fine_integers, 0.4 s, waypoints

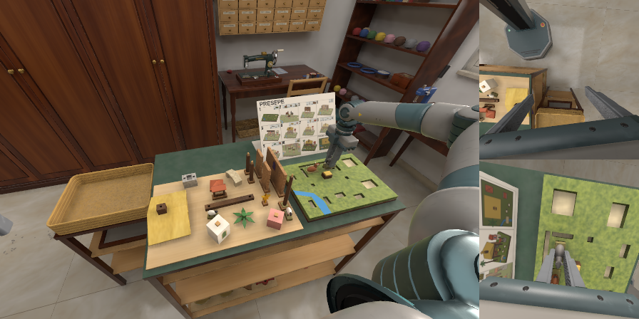R 512 -699 863, 0 0 -100, -98 21 0, 22. L 462 316 1150, 0 0 -100, 0 100 0, 128. Base. Head -27 41. Camera 129 -39 1451, 67 -34 -66, -45 -89 0
51242,-69911,86349,-19704,24439,-34,2155,46224,31624,115014,23,-31391,-10,12800,0,0,0,-4708,7243

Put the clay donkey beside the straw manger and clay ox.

51279,-69897,85564,-19710,24437,-41,1195,46227,31606,115016,24,-31406,0,12800,-18,-3,3,-4699,7243
